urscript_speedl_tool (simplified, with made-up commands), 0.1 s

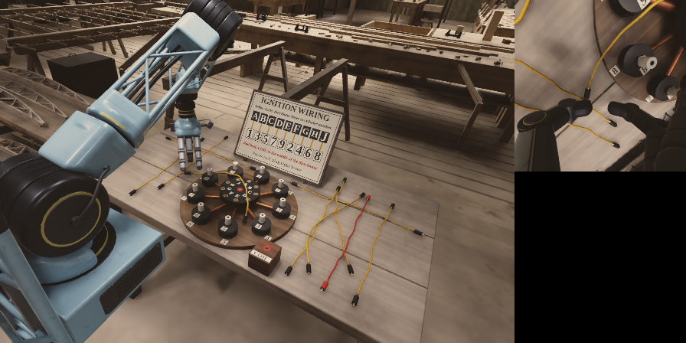R -235 673 1053, 5 98 -19, 23 -20 -95, 24, tips 0 -25 158, 30 125 157, 0 22 160, -30 125 157. Base. Camera 1621, 3 56 83, 100 -6 0

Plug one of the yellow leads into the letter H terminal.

speedl(in_tool([-0.031, -0.040, 0.033, -0.02, -0.04, 0.48]), a=5)
rq_move(215)
set_thumb([0.000, 0.000, 0.000])
set_index([0.000, 0.000, 0.000])
set_middle([0.000, 0.000, 0.000])
set_ring([0.000, 0.000, 0.000])
set_base([0.000, 0.000, 0.00])
